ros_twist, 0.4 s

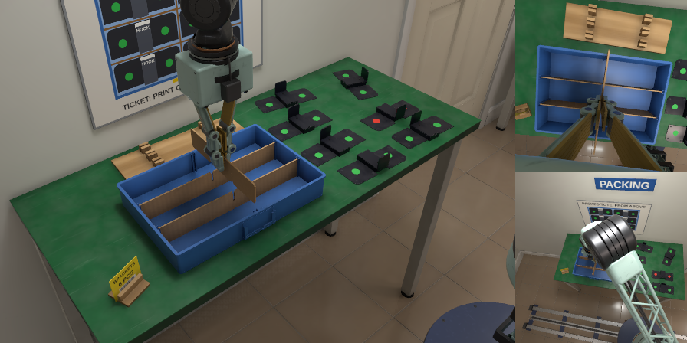R 593 503 115, 1 0 -100, -4 -100 0, 2. Camera -104 962 758, 60 -48 -63, -63 -78 -1

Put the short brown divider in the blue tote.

twist: {linear: {x: -0.004, y: 0.001, z: -0.023}, angular: {x: 0.00, y: 0.00, z: 0.02}}
gripper: {position: 0.000}
